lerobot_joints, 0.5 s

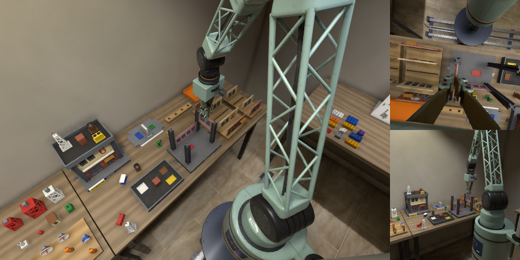R joints 101 19 129 0 32 -22, -68 -529 176, 0 1 -100, 98 19 0, 5. Torso joints 30. Base. Camera 343 -22 930, -33 -49 -80, -83 55 1
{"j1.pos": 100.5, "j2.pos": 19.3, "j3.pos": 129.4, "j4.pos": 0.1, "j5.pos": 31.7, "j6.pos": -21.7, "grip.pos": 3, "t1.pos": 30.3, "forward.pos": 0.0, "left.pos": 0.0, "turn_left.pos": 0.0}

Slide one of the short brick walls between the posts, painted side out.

{"j1.pos": 100.4, "j2.pos": 25.9, "j3.pos": 132.9, "j4.pos": -0.4, "j5.pos": 21.1, "j6.pos": -21.1, "grip.pos": 0, "t1.pos": 30.4, "forward.pos": -0.2, "left.pos": -0.1, "turn_left.pos": 0.0}
